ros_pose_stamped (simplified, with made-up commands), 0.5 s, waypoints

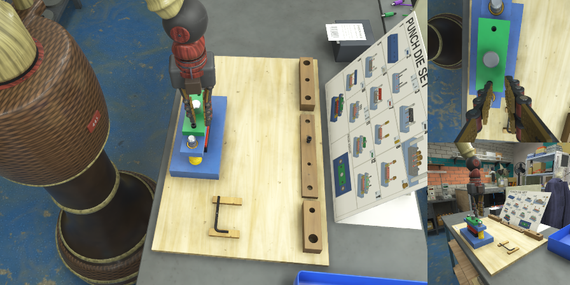R 490 37 1051, 1 0 -100, 95 31 1, 22. Base. Camera 713 -472 1774, -19 51 -84, 96 28 -5
pose: {position: {x: 0.4898, y: 0.0368, z: 1.0512}, orientation: {x: 0.588, y: 0.809, z: 0.001, w: 0.003}}
gripper: {position: 0.0216}
base: {forward: 0.0000, left: 0.0000, turn_left: 0.000}

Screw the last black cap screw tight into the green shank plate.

pose: {position: {x: 0.6216, y: 0.0852, z: 1.0112}, orientation: {x: 0.126, y: 0.992, z: 0.001, w: 0.003}}
gripper: {position: 0.0286}
base: {forward: 0.0001, left: 0.0000, turn_left: 0.000}
